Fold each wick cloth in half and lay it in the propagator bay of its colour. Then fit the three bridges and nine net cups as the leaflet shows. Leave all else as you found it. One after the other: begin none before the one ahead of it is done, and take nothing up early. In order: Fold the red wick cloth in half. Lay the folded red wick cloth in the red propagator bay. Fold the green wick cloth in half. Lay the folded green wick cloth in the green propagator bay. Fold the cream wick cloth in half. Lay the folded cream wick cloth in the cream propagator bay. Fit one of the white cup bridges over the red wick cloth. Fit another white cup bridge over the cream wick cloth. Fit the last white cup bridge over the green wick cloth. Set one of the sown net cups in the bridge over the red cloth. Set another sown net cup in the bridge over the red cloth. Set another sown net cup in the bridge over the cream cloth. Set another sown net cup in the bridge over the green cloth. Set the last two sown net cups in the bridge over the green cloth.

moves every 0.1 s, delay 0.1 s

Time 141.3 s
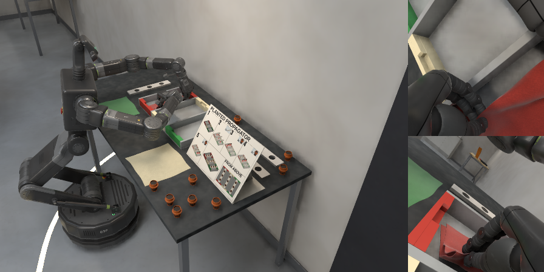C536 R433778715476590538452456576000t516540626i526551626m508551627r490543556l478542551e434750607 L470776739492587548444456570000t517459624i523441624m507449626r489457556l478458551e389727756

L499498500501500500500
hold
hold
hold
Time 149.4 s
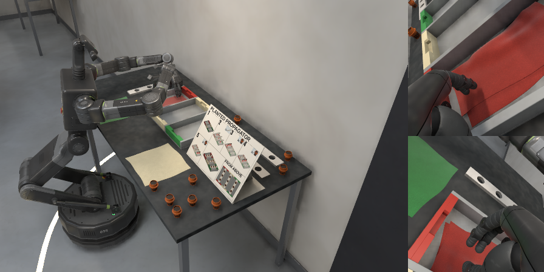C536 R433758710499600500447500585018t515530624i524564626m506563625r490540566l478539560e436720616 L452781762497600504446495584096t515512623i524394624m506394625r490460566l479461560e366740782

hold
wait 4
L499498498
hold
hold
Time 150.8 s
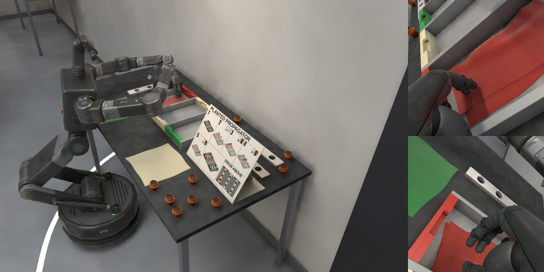C536 R433758710499600500447500585018t515530624i524564626m506563625r490540566l478539560e436720616 L452783761497600504446495584096t515512623i524394624m506394625r490460566l479461560e366741782

L499502499
L499502499
L500502499
hold
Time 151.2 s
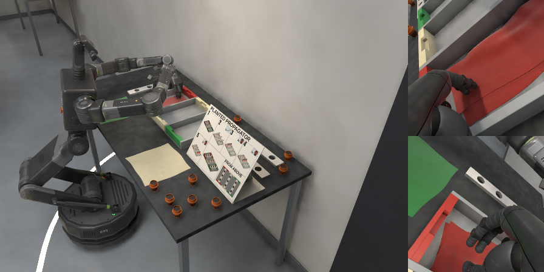C536 R433758710499600500447500585018t515530624i524564626m506563625r490540566l478539560e436720616 L452784761497600504446495584096t515512623i524394624m506394625r490460566l479461560e366741782

L499501499
hold
hold
Lm500500501
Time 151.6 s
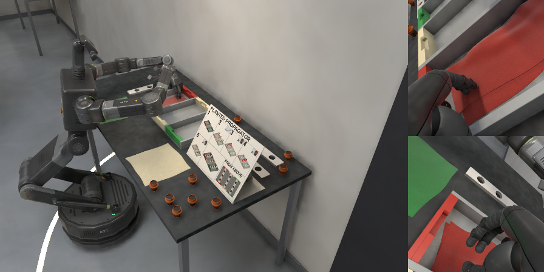C536 R433758710499600500447500585018t515530624i524564626m506563625r490540566l478539560e436720616 L452785761498600503446496584096t515512623i524394624m506394625r490460566l479461560e366742782

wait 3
L499500500
L498500500
L497500501
L496500501
L496500501
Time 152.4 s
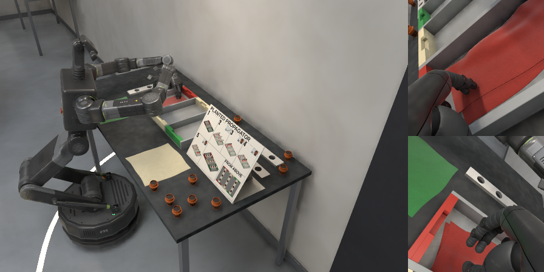C536 R433758710499600500447500585018t515530624i524564626m506563625r490540566l478539560e436720616 L452785762498600503446496584096t515512623i524394624m506393625r490460566l479461560e366742782

L496500502
L496500502m500502500
L496501502
L496500502m500503500
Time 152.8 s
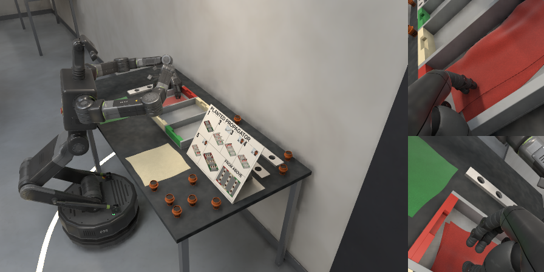C536 R433758710499600500447500585018t515530624i524564626m506563625r490540566l478539560e436720616 L451785763498600503446496584096t515512623i524394624m506392625r490460566l479461560e365742783

L496500502
L496500502
L496500502m500503501
L496500501
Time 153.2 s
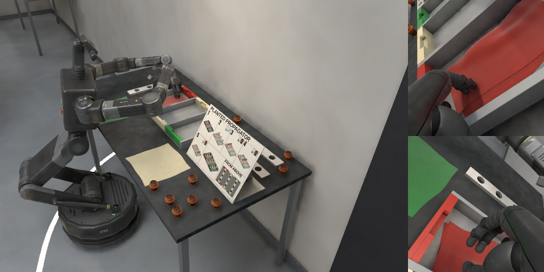C536 R433758710499600500447500585018t515530624i524564626m506563625r490540566l478539560e436720616 L449785764498600503446496584096t515512623i524394624m506393625r490460566l479461560e364742784

L497501501
L497501501
hold
hold
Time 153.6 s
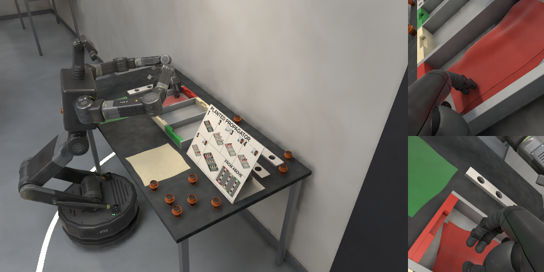C536 R433758710499600500447500585018t515530624i524564626m506563625r490540566l478539560e436720616 L449785764498600503446496584096t515512623i524394624m506393625r490460566l479461560e363742784

Lm500503501
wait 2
Lm501504501
L499500499
L500501499
L501501498
L502501498
L502501497m500502501
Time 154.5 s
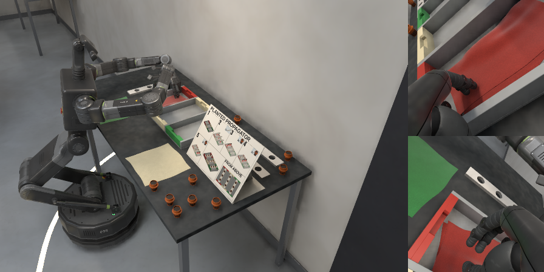C536 R433758710499600500447500585018t515530624i524564626m506563625r490540566l478539560e436720616 L449785764498600503446497584096t515512623i524394624m507395625r490460566l479461560e363742784

L502501497m499501501
L502501497m499499500
L503501497
L503501497m499497500
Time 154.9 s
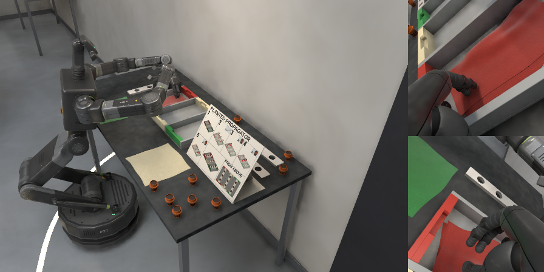C536 R433758710499600500447500585018t515530624i524564626m506563625r490540566l478539560e436720616 L450784763498600503446497584096t515512623i524394624m507397626r490460566l479461560e364742783

L502500497
L501500497m499497500
hold
Lm499498500
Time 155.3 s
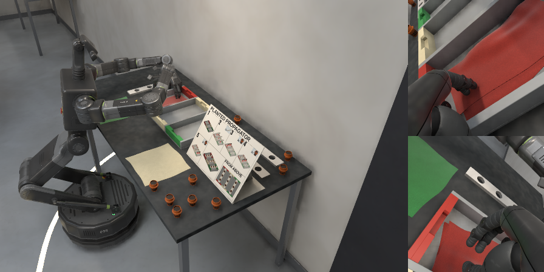C536 R433758710499600500447500585018t515530624i524564626m506563625r490540566l478539560e436720616 L451784763498600503446496584096t515512623i524394624m506395626r490460566l479461560e365742783

Lm499498500
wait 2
L500498499
L500494499
L500489499
L499485498m501501500
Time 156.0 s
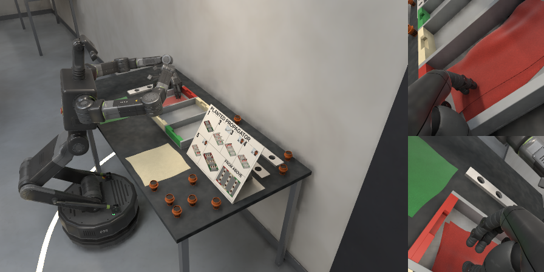C536 R433758710499600500447500585018t515530624i524564626m506563625r490540566l478539560e436720616 L451784763497600503446496584096t515512623i524394624m505392625r490460566l479461560e365742782

L499483498
L499483499
L500482499
L500482498
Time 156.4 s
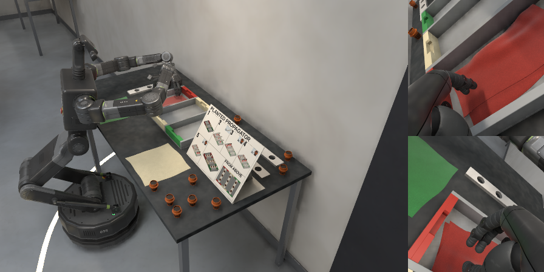C536 R433758710499600500447500585018t515530624i524564626m506563625r490540566l478539560e436720616 L451778763497600504446495584096t515512623i524394624m506393625r490460566l479461560e366739783

L499482498
L498482498
L497481496
L495481495
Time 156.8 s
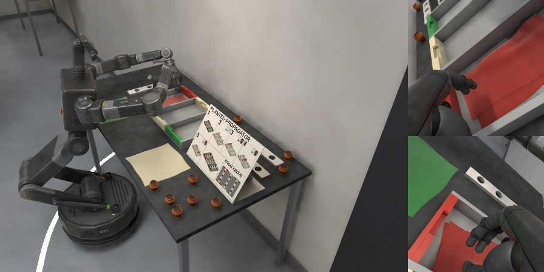C536 R433758710499600500447500585018t515530624i524564626m506563625r490540566l478539560e436720616 L451772762497600504446496584096t515512623i524394624m506393625r490460566l479461560e366737783

L494480493
L493479492
L493480491e498490502
L494482492
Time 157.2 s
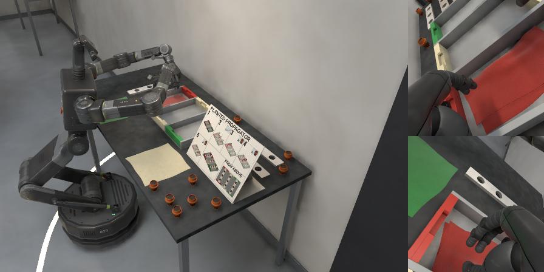C536 R433758710499600500447500585018t515530624i524564626m506563625r490540566l478539560e436720616 L449764760497600504446496584096t515512623i524394624m506393625r490460566l479461560e366734783

L495485494
L496489495
L497494496
hold
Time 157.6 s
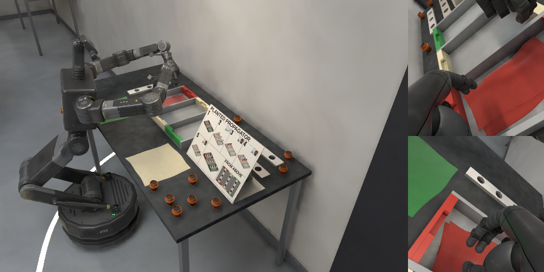C536 R433758710499600500447500585018t515530624i524564626m506563625r490540566l478539560e436720616 L447759758497600504446495584096t515512623i524394624m506393625r490460566l479461560e365731784

L499498499
hold
hold
B497501500
L499499498501500500500 B487504500
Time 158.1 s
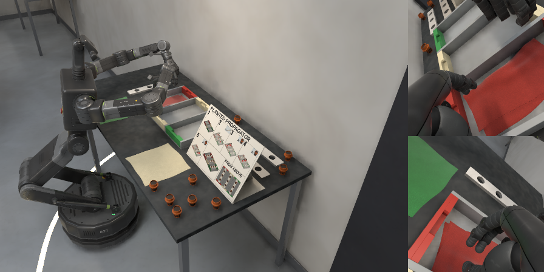C536 R433758710499600500447500585018t515530624i524564626m506563625r490540566l478539560e436720616 L447758758497600504446496584096t515512623i524394624m506393625r490460566l479461560e365731784

B472509500
B459513500
B450516500
L497498501 B445517500
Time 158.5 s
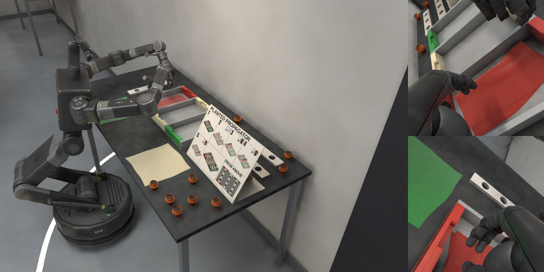C536 R422758710499600500447499585018t515530624i524564626m506563625r490540566l478539560e425719615 L436759757497600505447494584096t515512623i524394624m506393625r490460566l479461560e353731784

B445517500
B449516500
B457514500
B468510500
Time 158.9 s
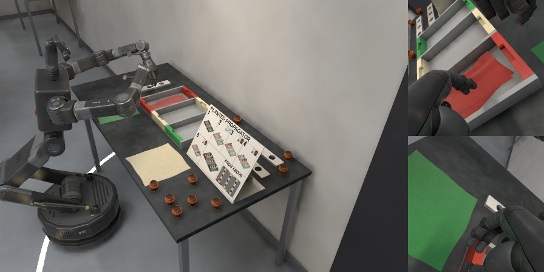C536 R396758709499600500447500585018t515530624i524564626m506563625r490540566l478539560e400720614 L411758756498600504446495584096t515512623i524394624m506393625r490460566l479461560e329731782

B482506500
hold
hold
hold
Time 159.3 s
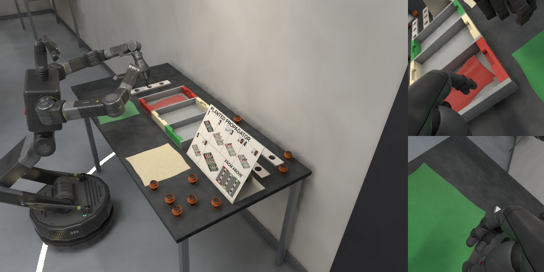C536 R387758708500600500447500585018t515530624i524564626m506563625r490540566l478539560e391720614 L401758756498600504446495584096t515512623i524394624m506393625r490460566l479461560e320731782

hold
hold
hold
hold
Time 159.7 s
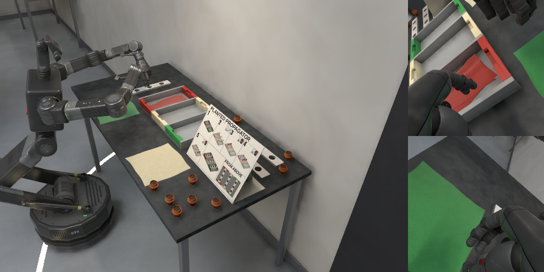C536 R388758708499600500447500585018t515530624i524564626m506563625r490540566l478539560e391720614 L402758756497600504446495584096t515512623i524394624m506393625r490460566l479461560e320731782

hold
hold
hold
hold
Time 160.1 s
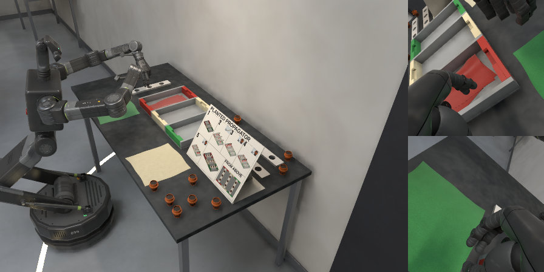C536 R388758708499600500447500585018t515530624i524564626m506563625r490540566l478539560e391720614 L402758756497600504446495584096t515512623i524394624m506393625r490460566l479461560e320731782

R499500499t500495500i500505500m500505500 L495500498
R500502499t500490500i500510500m500511500 L492502498
R500505499t500485500i500515500m500515500 L487504497
R499506500t500482500i500517500m500517500 L483505497
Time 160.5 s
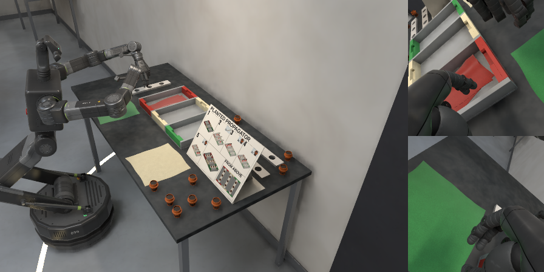C536 R388759708499600500447500585031t515524625i524570626m506570625r490540566l478539560e391720614 L400759755497600505446495584096t515512623i524394624m506393625r490460566l479461560e319731783

R499507500499501499500t500481500i500518500m500518500 L480507495500501500500
R499507500t500481500i500518500m500518500 L479507495
R499507500t500481500i500518500m500518500 L478507495
R499508500t500483498i500515499m500517500 L479507496
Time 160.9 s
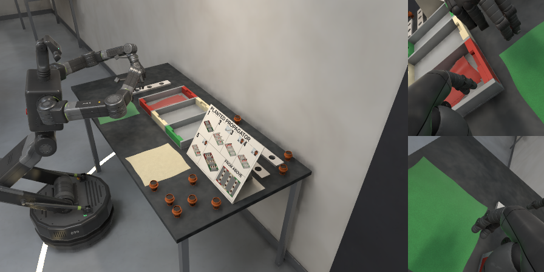C536 R388762709500600499448501585076t515501625i524593626m506592626r490540566l478539560e391721614 L393762754498600505447495585096t515512623i524394624m506393625r490460566l479461560e312734787

R499508500500500499500i500510498 L479507495
R499508500499501499500 L478508495499501500500
R499507500 L478507495
R500508500 L478508495
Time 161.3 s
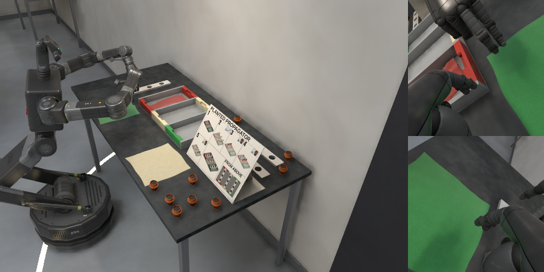C536 R388765709501600498448502585096t515487623i524604625m506606626r490540566l478539560e391723615 L384766752498600504448495585096t515512623i524394624m506393625r490460566l479461560e305737791

R500508500 L479507495500501500500e482501507
R500508499500501499500 L479508495
R499508499 L479507495
R499508500 L478508495
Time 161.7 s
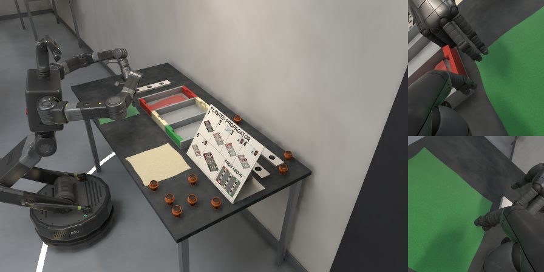C536 R388769709501600498449503586096t515487623i524604625m506606626r490540566l478539560e391724615 L376769751498600504448495586096t515512623i524394624m506393625r490460566l479461560e297738794

R499507500499500500500 L478507495500501500500
R499507500499500499500 L479508496
R500508500e500500502 L483507496
R500509500 L486508496
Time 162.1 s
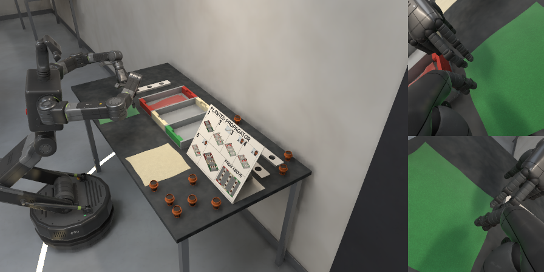C536 R388772710502600496449504586096t515487623i524604625m506606626r490540566l478539560e391726616 L368773750498600504449496586096t515512623i524394624m506393625r490460566l479461560e289739796

R500509499500501500500 L490509496
R499509499 L493509497
R499509500 L497509498
R499509500 L499509498
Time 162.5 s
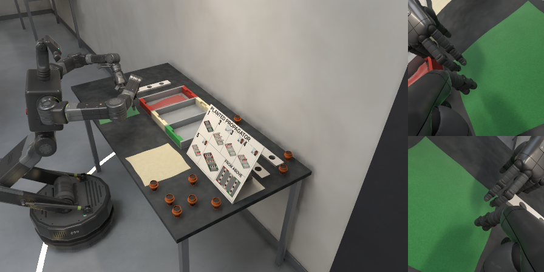C536 R388776710502600496450504586096t515487623i524604625m506606626r490540566l478539560e391727616 L364776749498600504449496586096t515512623i524394624m506393625r490460566l479461560e285740796

R499509500 L500509498
R499508499 L500508498
R499507499 L500506498
R499504499 L500504498
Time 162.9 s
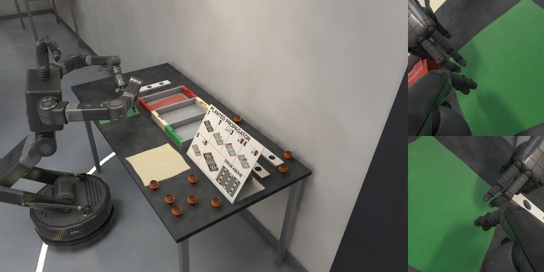C536 R387780710502600496450504586096t515487623i524604625m506606626r490540566l478539560e392729616 L365780748498600504449496586096t515512623i524394624m506393625r490460566l479461560e285741796

R499502499
L499500499
hold
hold
hold
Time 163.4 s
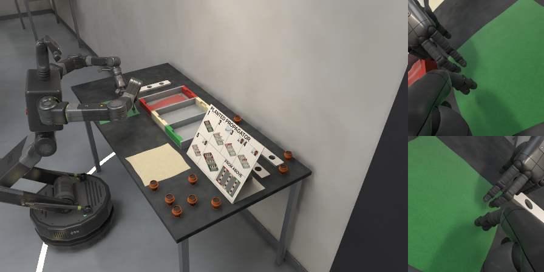C536 R387781710502600496450504586096t515487623i524604625m506606626r490540566l478539560e392730616 L365781748498600504449496586096t515512623i524394624m506393625r490460566l479461560e285742796

R500500499 L500500499
R500502499 L501502499
R501504499 L501504499
R501505499 L501505499
R501506499 L501506499
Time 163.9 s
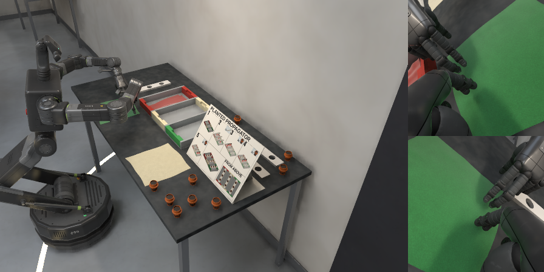C536 R388783711502600496450504586096t515487623i524604625m506606626r490540566l478539560e391731616 L365783748498600504449496586096t515512623i524394624m506393625r490460566l479461560e285742796

R501505499 L501505498
R501504499500499500500 L501504499500501500500
R500503499 L501503499
hold
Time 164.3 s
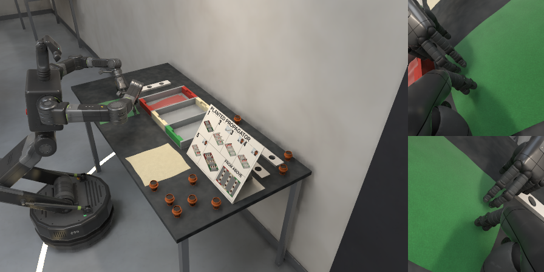C536 R388785711502600496449504586096t515487623i524604625m506606626r490540566l478539560e391732616 L366785748498600504450496586096t515512623i524394624m506393625r490460566l479461560e285743796

hold
L499499499
R500499499
hold
R500500499 L499500499
R499502499 L499502499
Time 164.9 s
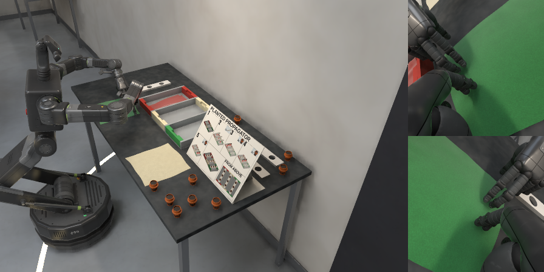C536 R388786711502600496449504586096t515487623i524604625m506606626r490540566l478539560e391733617 L366786748498600504450496586096t515512623i524394624m506393625r490460566l479461560e286744796

R499503499 L499503499
R499504499 L500503499
R500503499 L500503499
R500504498 L500504499
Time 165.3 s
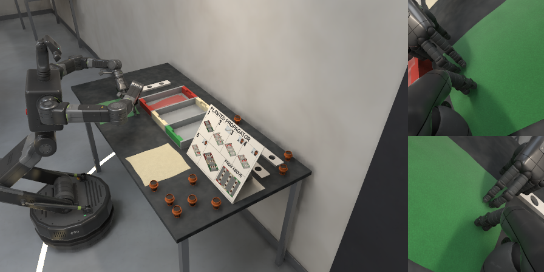C536 R388787711502600496449504586096t515487623i524604625m506606626r490540566l478539560e391733617 L366787748498600504450496587096t515512623i524394624m507393625r490460566l479461560e285744796

L499503499
L499502500
R500502499
hold
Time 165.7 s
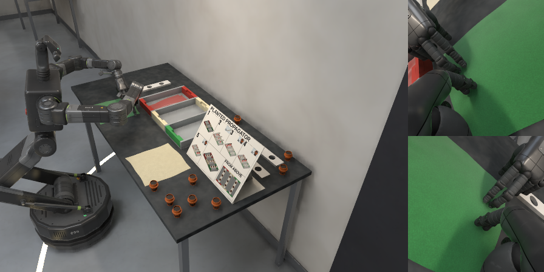C536 R388787711502600498449503586096t515487623i524604625m506606625r490540566l478539560e391734616 L366787748499600503450497586096t515512623i524394624m507393625r490460566l479461560e285744796

Lm499501501
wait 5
Lm499501501
L500502499
R499502499 L500501498m498501501
R499502500
R498502501 L501502497
L501502497
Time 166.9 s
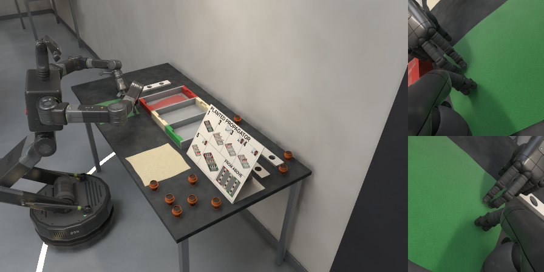C536 R388787711502600498449503586096t515487623i524604625m506605625r490540566l478539560e391734617 L366787748499600503450497587096t515512623i524394624m506394626r490460566l479461560e285744796

R498502501 L501502497m499499500
R498502502 L501502497
R498503502m500504500 L502502496m499497500
R498503502 Lm499495500
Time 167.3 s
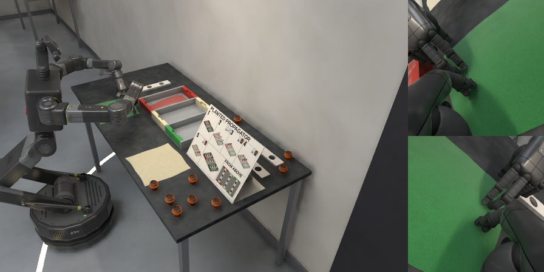C536 R388787712502600497449503586096t515487623i524604625m506602626r490540566l478539560e391734617 L366787747499600503450497587096t515512623i524394624m506398626r490460566l479461560e286745795

R498502502m500507499 L501501497
R497502502m500508499 L502502496m499492499
R497502502m500510499 L502502496m499491499
R497502502m500510499 L501501496m499489499
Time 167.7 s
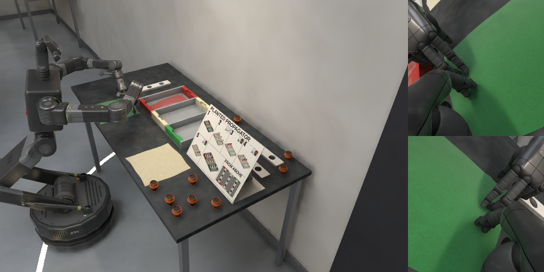C536 R387787713502600497449503586096t515487623i524604625m507602626r490540566l478539560e391734618 L367787746499600503450497587096t515512623i524394624m506399626r490460566l479461560e287745795

Rm500511498 L501501496m498488499
Lm499488498
Rm500510498 Lm499490498
Rm500508499
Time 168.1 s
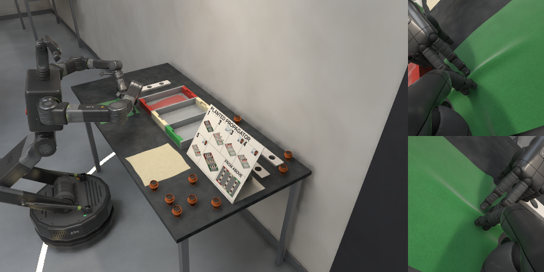C536 R387787713502600497449503586096t515487623i524604625m507607624r490540566l478539560e391734619 L367787746499600503450496586096t515512623i524394624m506393625r490460566l479461560e287745795

hold
Rm499504500 Lm500496499
Lm500497500
Rm500502500 L500500498500500501500m500498500
R499499499m500501500 L499498498m501499500
R500496499 L499496499m501499500
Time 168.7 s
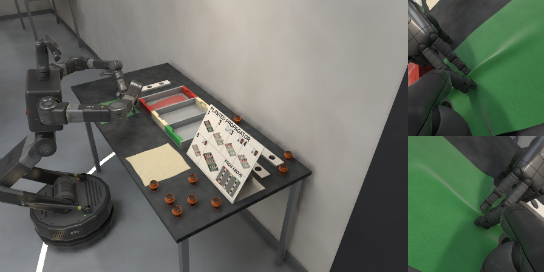C536 R387787713502600497449503586096t515487623i524604625m506610625r490540566l478539560e391734619 L367787746498600503450496586096t515512623i524394624m505390625r490460566l479461560e287745795

R500493499m500500501 L499492499m501500500
R500489498m500498501 L498489500m500503500
R499488496m500496500 L497488499m500504501
R497489494 L494489498
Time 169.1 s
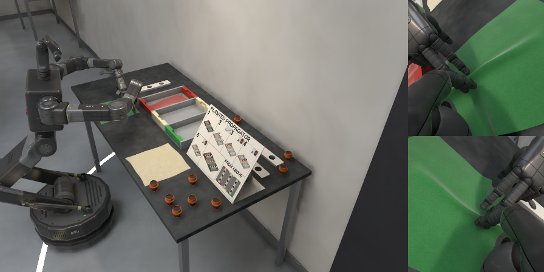C536 R387784713502600496449504586096t515487623i524604625m506609625r490540566l478539560e391733619 L367784746498600503450496586096t515512623i524394624m506391625r490460566l479461560e288744795

R491492492m500498500 L490491495
R485494489 L484493492m500501500
R479496487 L478496489
R476498484e500493485 L474498487
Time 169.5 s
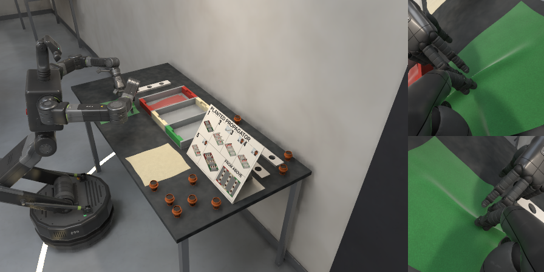C536 R383782710502600496449504586096t515487623i524604625m506607625r490540566l478539560e392731616 L362781744498600503450496586096t515512623i524394624m506393626r490460566l479461560e285743796

R474499483 L473499486
R474499483 L473499486
R474500484 L473500485
R474500484 L473499486
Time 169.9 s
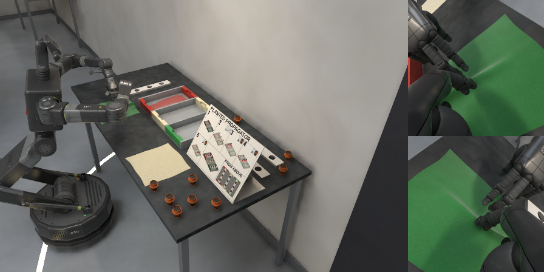C536 R373781704502600496449504586096t515487623i524604625m506607625r490540566l478539560e391729610 L352781739498600504450496586096t515512623i524394624m506394625r490460566l479461560e278741797

R475499484 L473499486
R475499483499500500500 L473499486
R475499483e499493490 L473499486
R475499484 L474499486
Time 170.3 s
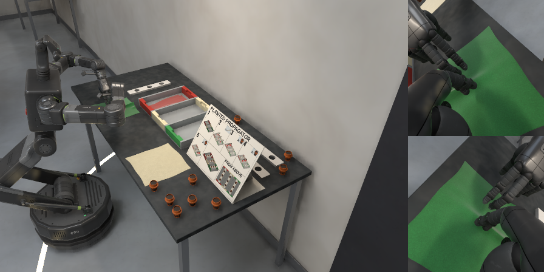C536 R363781697503600496449505586096t515487623i524604625m506607625r490540566l478539560e391728605 L341781734498600504450496586096t515512623i524394624m506394625r490460566l479461560e270739798

R476499485 L476499487501499501500
R479501487500500500500 L479500488
R484502490 L484502491
R490504493 L488504493
